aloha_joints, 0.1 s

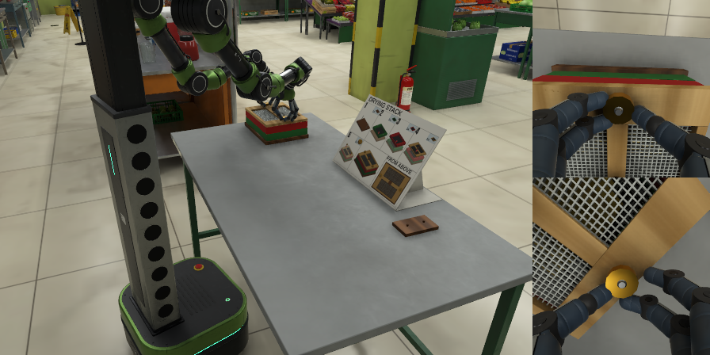R joints -22 38 57 39 -101 84, 606 57 110, 0 -1 -100, 55 -83 1, 17, tips 0 -16 142, 12 31 148, -12 5 141. L joints 9 24 80 17 -68 153, 670 285 111, 0 1 -100, 96 -28 0, 18, tips 0 18 143, 12 -20 145, -12 -14 145. Torso joints 695. Base. Camera -498 -1351 746, 51 72 -46, 81 -58 -1
[0.158, 0.415, 1.400, 0.299, -1.181, 2.672, 0.14, 0.000, 0.018, 0.143, 0.012, -0.020, 0.145, -0.012, -0.014, 0.145, -0.376, 0.663, 0.988, 0.684, -1.768, 1.458, 0.13, 0.000, -0.016, 0.142, 0.012, 0.031, 0.148, -0.012, 0.005, 0.141, 0.695, 0.000, 0.000, 0.000]

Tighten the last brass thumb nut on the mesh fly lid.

[0.192, 0.448, 1.342, 0.488, -1.276, 2.357, 0.00, 0.000, -0.003, 0.134, 0.012, 0.001, 0.138, -0.012, 0.000, 0.139, -0.372, 0.606, 1.089, 0.700, -1.618, 1.692, 0.00, 0.000, 0.001, 0.135, 0.012, 0.001, 0.138, -0.012, 0.001, 0.140, 0.695, 0.000, 0.000, 0.000]
